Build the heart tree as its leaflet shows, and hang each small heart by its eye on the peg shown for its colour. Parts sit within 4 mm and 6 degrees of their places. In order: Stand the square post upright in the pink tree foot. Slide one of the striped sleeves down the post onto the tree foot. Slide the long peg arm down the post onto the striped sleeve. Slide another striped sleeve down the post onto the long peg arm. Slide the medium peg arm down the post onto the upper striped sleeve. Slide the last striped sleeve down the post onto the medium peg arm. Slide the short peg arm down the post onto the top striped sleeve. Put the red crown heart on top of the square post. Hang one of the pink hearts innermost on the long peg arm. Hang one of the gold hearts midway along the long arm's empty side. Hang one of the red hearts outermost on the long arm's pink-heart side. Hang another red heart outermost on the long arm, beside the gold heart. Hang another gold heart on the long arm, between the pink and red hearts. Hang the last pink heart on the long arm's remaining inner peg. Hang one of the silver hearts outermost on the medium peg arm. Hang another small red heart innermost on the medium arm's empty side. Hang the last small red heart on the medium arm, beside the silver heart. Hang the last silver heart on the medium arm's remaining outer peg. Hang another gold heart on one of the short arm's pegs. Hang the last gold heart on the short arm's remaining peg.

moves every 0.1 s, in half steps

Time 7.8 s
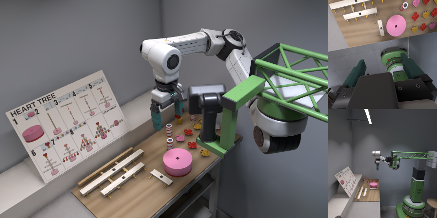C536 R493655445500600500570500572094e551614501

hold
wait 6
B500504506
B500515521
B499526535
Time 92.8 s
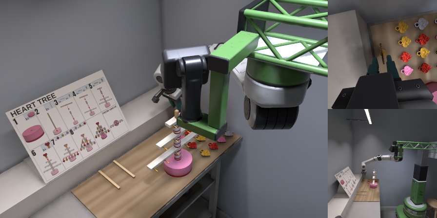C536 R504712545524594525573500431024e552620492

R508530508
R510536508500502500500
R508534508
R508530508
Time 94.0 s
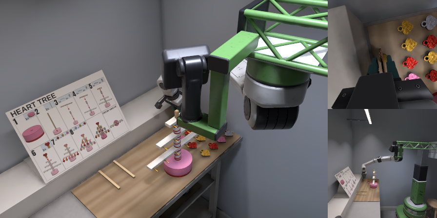C536 R506723548523594524572500430024e551628490

hold
hold
hold
hold
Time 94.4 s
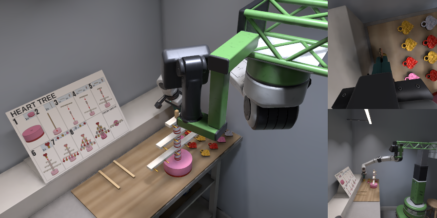C536 R506722548524594524572500430005e551627490

R502498500
R502478498
R500452496
R498424484
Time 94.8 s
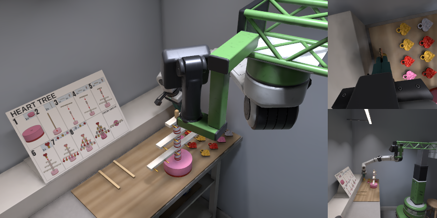C536 R506716547524594525572500431005e552624491

R499410466
R499410444e544432505
R499418428
R498422422
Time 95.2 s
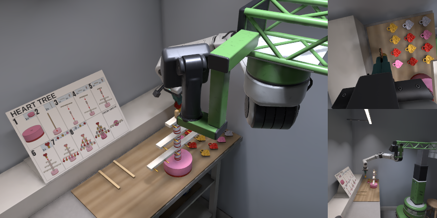C536 R506699537523594525572501431005e561609492

R498422420498502500500
R498422420
R498422420
R498424418
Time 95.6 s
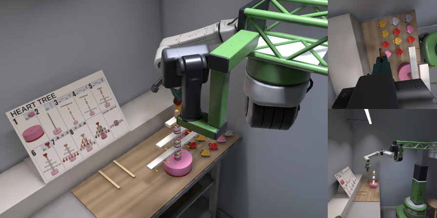C536 R505681518523594525572501430005e567596491

R498424420500502498500
R498422420
R496422420
R496422420498500500500e510466488
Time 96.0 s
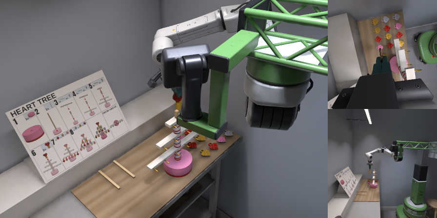C536 R504664501524594525571501430005e568583488

R496422420e510482492
R498422420e504472488
R498424420
R499430424e492474490
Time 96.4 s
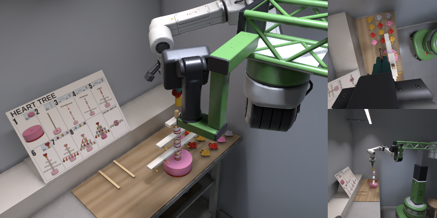C536 R504648484524594525571501430005e569576485

R497444434e490496500
R497478456e490510506
R500510478e490512506
R500516492
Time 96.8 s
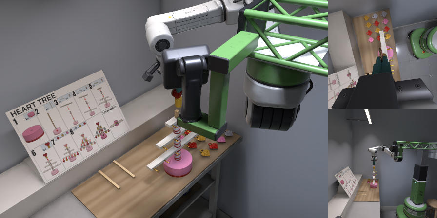C536 R503645476524594525571500430005e568577485

R500506498500498500500
hold
hold
R496500492498500502500
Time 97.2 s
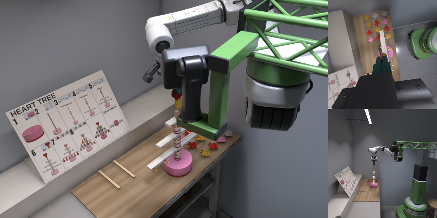C536 R503645476524594525572500430005e567577486

R492502486
R492502484
R494502486498500500500
R496506492
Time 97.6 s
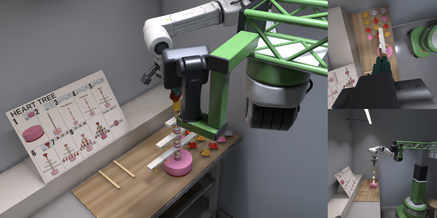C536 R502646473523594523572500430005e566577486

R498512498
R500516500
R502518500
R500522500
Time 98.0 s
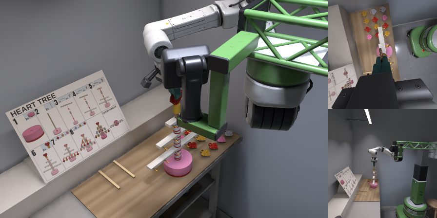C536 R502649473523594523572500430005e565579487

R500524498
R500524498
R500520498
R498512498
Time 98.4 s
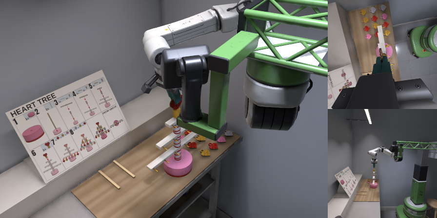C536 R501654473523594523572500430005e564582488

hold
R500500500
hold
R502500500500500502520
hold
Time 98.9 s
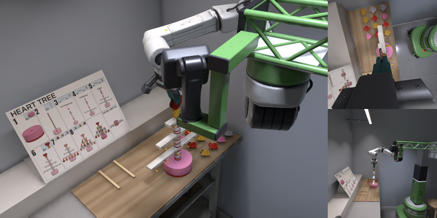C536 R501654473523595523572500430005e564582488

R500500500500500500500
hold
hold
hold
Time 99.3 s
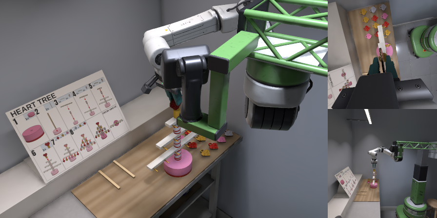C536 R501654473523595523572500430024e564582488

R500498498
R496482494
R492464490
R486442486
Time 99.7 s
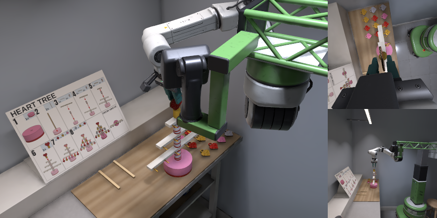C536 R500651472523595523572500430025e563580487

R484426482
R484422480
R484432482
R488450486
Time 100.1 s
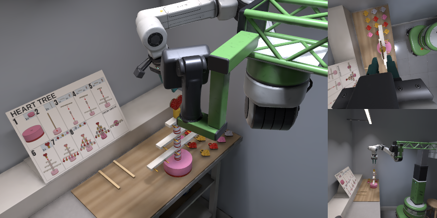C536 R497635468522595524572500430025e560572484

R492466492
R496482496
hold
hold
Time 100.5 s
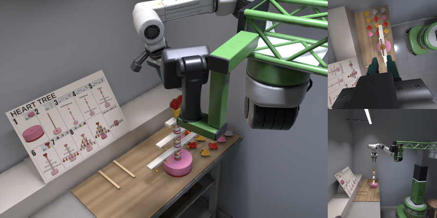C536 R496631467523595523572500430025e559569483

hold
R502496500
R502484500e500486500
R500468500e500470500
R500456500e500458500
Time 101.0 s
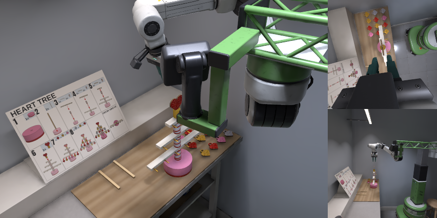C536 R496628467523595523572500430025e560566483

R500448500e500452498
R500448500e500452498
R500456500e500458500
R500460500e500460500
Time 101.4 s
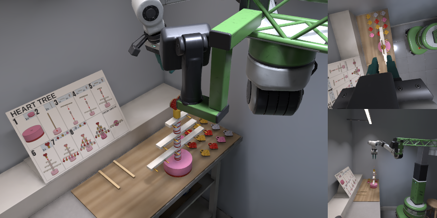C536 R496617467523595523572500430025e560556482

R500460500e500460500
R502460500e500460500
R502460500e500460502
R500468498e498462504
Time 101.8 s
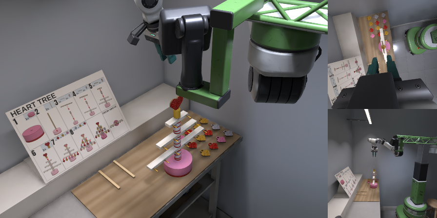C536 R496608467523595523572500430025e560548482

R500482498e498476502
R500496500
hold
hold
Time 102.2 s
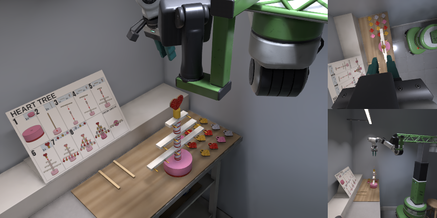C536 R496606467523595523572500430025e559545483

hold
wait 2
R498504496498500502500
R496510492494500504500e504504502
R492516490490500506500e508504502
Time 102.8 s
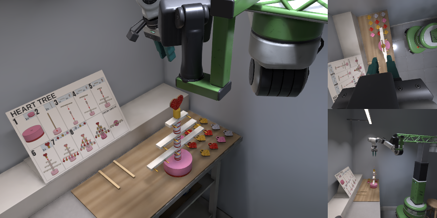C536 R495607466521595522572500430025e560545483

R490522486488500510500e508506502
R486530480486500514500e510510504
R483534474482500516500e516512506
R479534470478502518500e518514506
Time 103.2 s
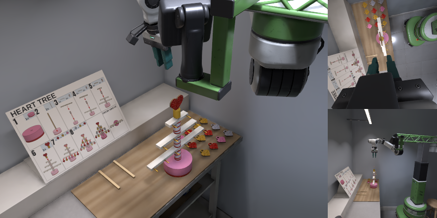C536 R493612463514598514572500430025e562547484

R475534466476504520500e520518508
R471534463472504525500e522518506
R469534459471506527500e528520507
R467528457469508531500e530522505
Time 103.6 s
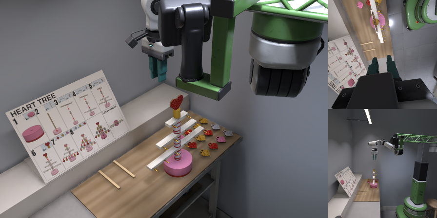C536 R486621455495600493570498428025e566551485

R463524455469512533500e532524505
R459516457467516535500e532526505
R455508459467518535500e534528507
R455498467467522537500e536528503
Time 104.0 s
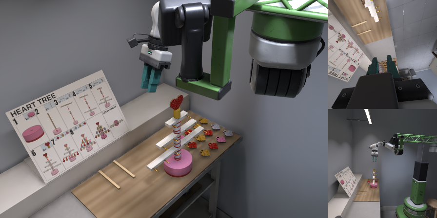C536 R478625446473593474563497423025e573556486

R455492475467524539500e538528501
R456484485467528539500e540530501
R456478495467532539500e540534501
R458472507469536537500e538532499
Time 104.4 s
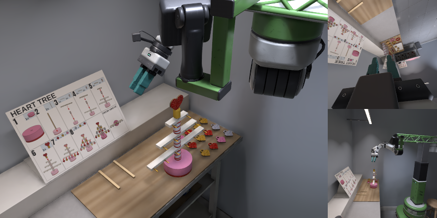C536 R467622442440570462546492412025e580561486

R464470521473538535500e536530497
R471470531475540535500e536530497
R477470542475540533500e536528495
R485472550477542530500e534526493
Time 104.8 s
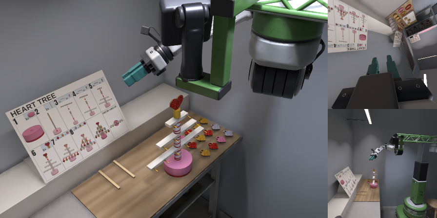C536 R461615448415545472523483404025e588567486

R493478558481542526500e530528493
R499480560482542524500e528528493
R507486564484542520500
R513490564486540516500
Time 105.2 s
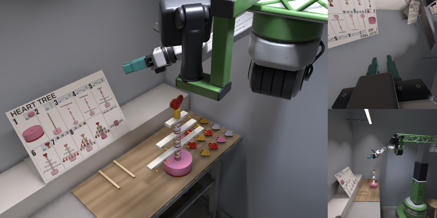C536 R460611461404527496496472404025e594572484

R517492560488536514500
R519496556490532512500e522522494
R521500550492530510500
R523500544494528508500
